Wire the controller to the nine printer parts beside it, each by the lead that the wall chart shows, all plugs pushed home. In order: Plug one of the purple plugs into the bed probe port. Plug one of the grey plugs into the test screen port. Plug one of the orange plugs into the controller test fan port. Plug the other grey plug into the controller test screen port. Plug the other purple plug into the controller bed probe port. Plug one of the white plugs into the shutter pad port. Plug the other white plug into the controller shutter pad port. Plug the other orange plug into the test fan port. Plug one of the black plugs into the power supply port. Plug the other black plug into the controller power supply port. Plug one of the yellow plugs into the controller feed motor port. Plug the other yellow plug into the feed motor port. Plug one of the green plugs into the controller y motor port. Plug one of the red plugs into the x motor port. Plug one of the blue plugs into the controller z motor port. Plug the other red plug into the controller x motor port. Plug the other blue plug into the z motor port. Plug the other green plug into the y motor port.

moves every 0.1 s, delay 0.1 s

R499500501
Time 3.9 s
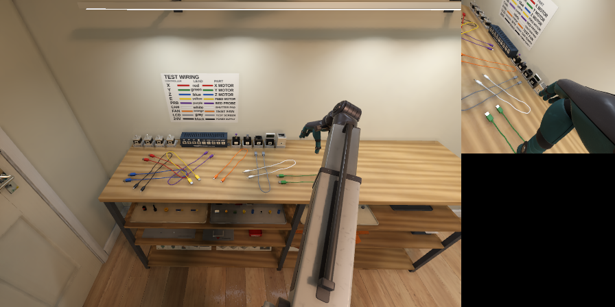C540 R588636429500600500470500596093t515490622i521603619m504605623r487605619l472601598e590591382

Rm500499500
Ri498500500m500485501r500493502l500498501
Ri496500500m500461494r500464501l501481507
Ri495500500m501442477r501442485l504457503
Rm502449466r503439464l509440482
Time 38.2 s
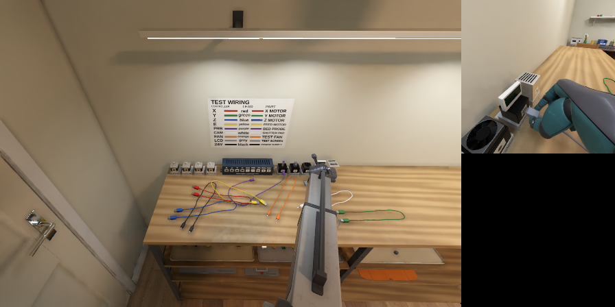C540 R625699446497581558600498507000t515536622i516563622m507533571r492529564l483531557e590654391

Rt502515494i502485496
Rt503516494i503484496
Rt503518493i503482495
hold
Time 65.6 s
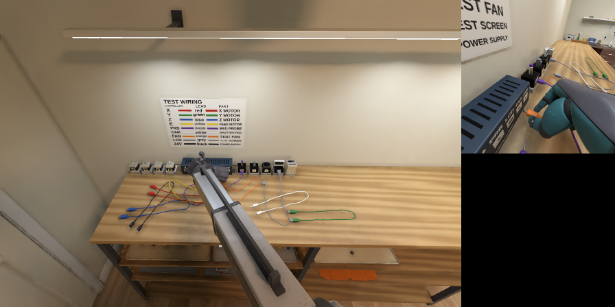C539 R487702450498586550600500504000t517537622i516560622m507532571r492529564l483531557e472655399

R502500502
R503499505500501500500
R502499506
R501499505
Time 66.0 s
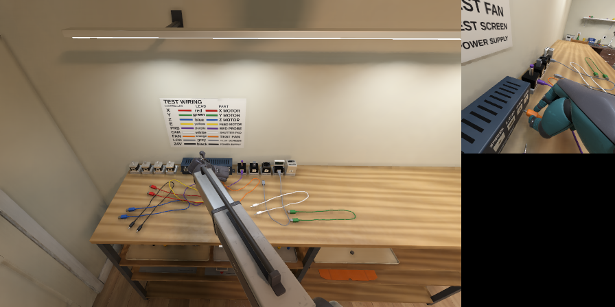C539 R488702452498586550600500503000t517537622i516560622m507532571r492529564l483531557e472655401

R501500504
R501500504
R500500504
R500500504
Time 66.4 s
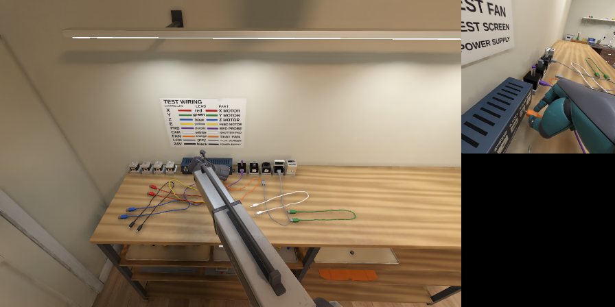C539 R488702453498586550600500503000t517537622i516560622m507532571r492529564l483531557e472655402

hold
Rt502508498i501493498m500500501l500500502
Rt502509497i501491498l500500501
Rt502511496i501488497m500500499
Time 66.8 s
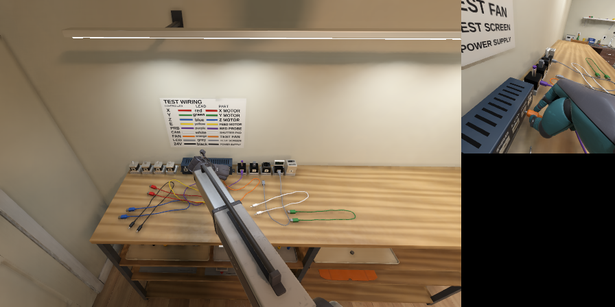C539 R488702453498586550600500503000t516538622i516560622m507532571r492529564l483531557e472655403

Rt503513495i502487496
Rt503515494i502485496l501500500
Rt503517493i503483495r500500498
Rt503518493
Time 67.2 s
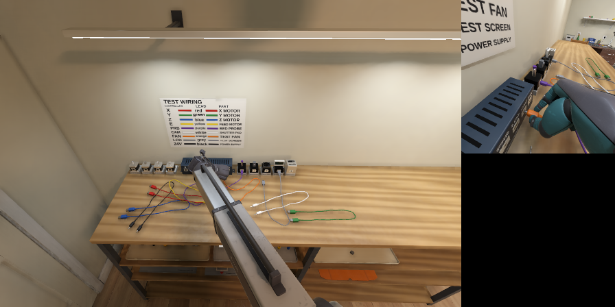C539 R488702453498586551600500503000t516538622i516560622m507532570r492529564l483531557e472655403

R501500501
R500500502t504519492i503482494
R500501504i502483495
R499501505t504518493i502484495
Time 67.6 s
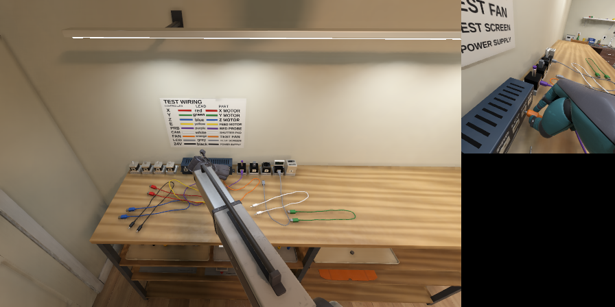C539 R488702454498586550600500503000t516537622i517560622m507532570r492529564l483531557e472655403

R498501506
R498501507
R499501508t504517493i502485495
R499502509
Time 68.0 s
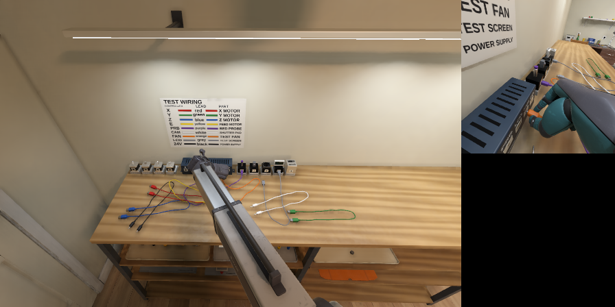C539 R487702455499586550600500502000t516537622i516560622m507532570r492529564l483531557e471655405

R499502509i502485496
hold
R499503507t505518492i502484495
hold
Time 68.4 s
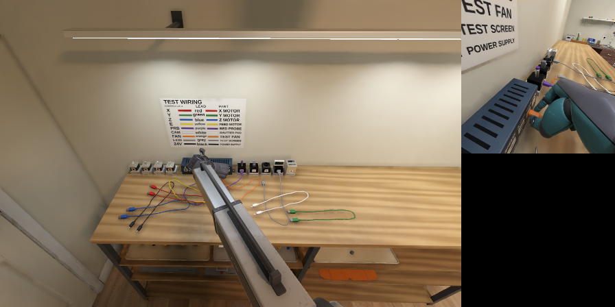C539 R488705458499586550600500502000t515538622i516560622m507532570r492529564l483531557e472658408

Rt506519492i503481494
Rt507522490i504476491
Rt507524488i505473490
Rt508524488
R500502505t508526487i504471488
Ri505472489
Rt505515494i503484495r500500499
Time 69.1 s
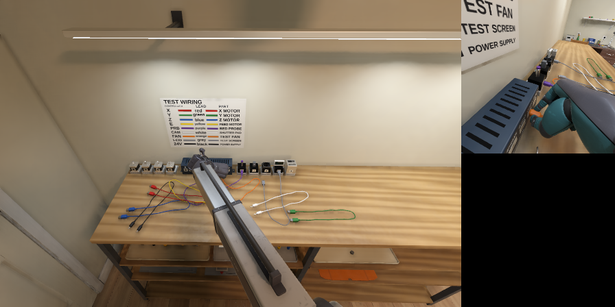C539 R488705459499586550600500503000t515539621i516561622m507532570r492529564l483531557e472658408

R500502504t500501500i500499500r500500499
R501502502t500499500i500501500r499500500
R502502501r499500500
R503495496t500500499i500501500r500500499
R504481490t500500499r500500499
R510474486t500497499i499504500
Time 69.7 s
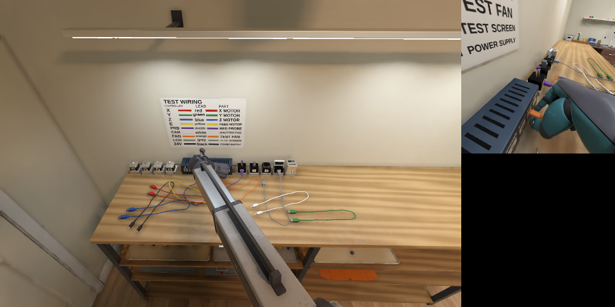C539 R488701456498586550600500503000t514536622i516563622m507532570r492529564l483531557e472654405

R521478484t500494500m500501508r500500503l500500506
R533487484499501500500t500492501i499504501m500501506r500501510l500500509
R545495485t501491501i500505501m499502511l500499508
R553500485500501500500m499502506l500501505
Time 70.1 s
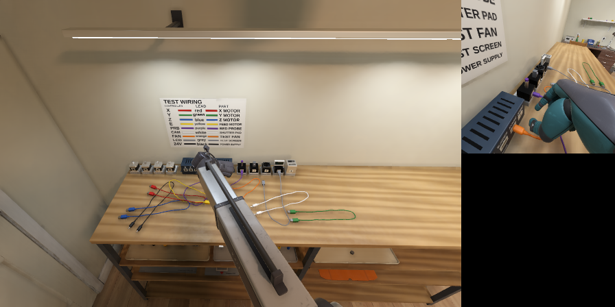C539 R496692449498586550600500502004t514531621i515567623m507533575r492529569l482531561e480646398

R559502483500502499500i500502500m499502506r499501503l500502504
R559502483500502499500m500501503r499501503l500502505
R559503483500502500500m500501503
R556504484m500501503r500501502l500500503
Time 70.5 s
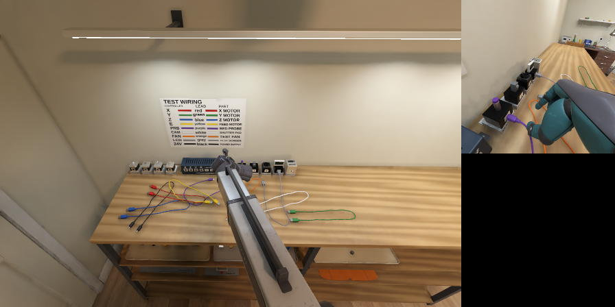C539 R520692442500586550600500501012t515525622i515570623m506535583r491530576l482532568e500646391

R549505486500502499500
R538509489m500501502
R524514494
R512514497m500500501
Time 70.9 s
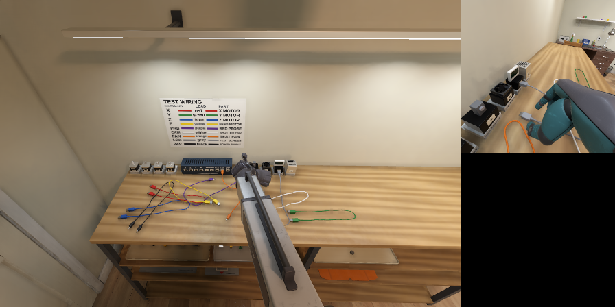C539 R541695436500586550600500499013t515525622i515570623m506536586r491531578l482532570e517648385

R505509499
R502503500
hold
hold
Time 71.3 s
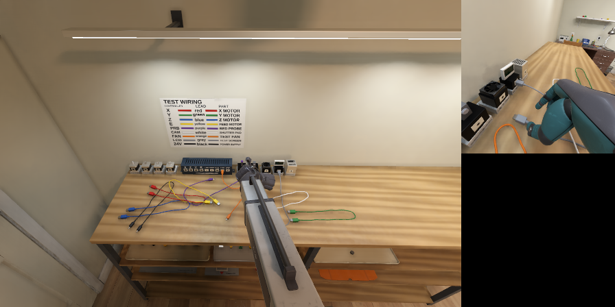C539 R544699435501586550600500498013t515525622i515570623m506536587r491531578l482532570e520651384

hold
R501509507
R501517512
R501520513
R500517511t500502500i500499500
